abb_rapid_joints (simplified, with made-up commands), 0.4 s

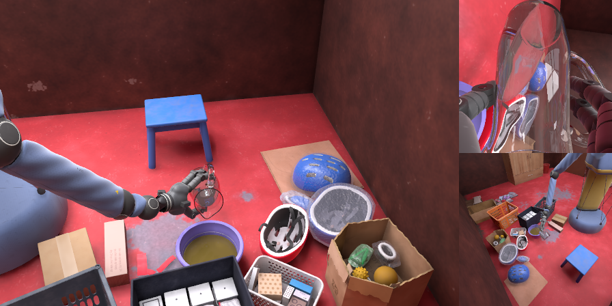R joints -28 40 -12 68 22 20 43, 453 -716 236, 92 -11 -38, 39 8 92, 99, tips 0 -66 176, 15 58 179, -15 53 178. Torso joints 539. Camera -391 -1457 1293, 63 47 -62, 59 -80 -1
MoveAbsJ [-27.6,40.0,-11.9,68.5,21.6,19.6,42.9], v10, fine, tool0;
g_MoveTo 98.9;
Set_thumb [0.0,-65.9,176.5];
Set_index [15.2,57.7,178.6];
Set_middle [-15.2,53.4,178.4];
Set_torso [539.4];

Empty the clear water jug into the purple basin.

MoveAbsJ [-24.5,36.2,-9.5,60.1,21.4,31.9,49.2], v100, fine, tool0;
g_MoveTo 84.4;
Set_thumb [0.0,-32.1,174.5];
Set_index [15.2,35.8,176.6];
Set_middle [-15.2,32.3,176.1];
